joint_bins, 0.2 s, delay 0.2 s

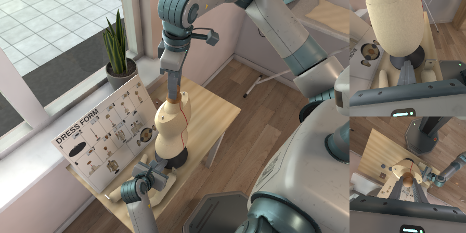R joints 112 16 -80 106 -65 99 -109, 470 3 430, 0 0 -100, -38 92 0, 32. L joints 6 24 -17 121 -116 82 -44, 458 67 29, 13 -75 -65, -99 -17 0, 0. Torso joints 684. Base. Camera 194 383 948, 34 -48 -81, -79 -62 4

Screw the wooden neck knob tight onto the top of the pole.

139 128 114 128 135 117 202 0 128 128 128 128 128 128 128 0 128 128 128 128
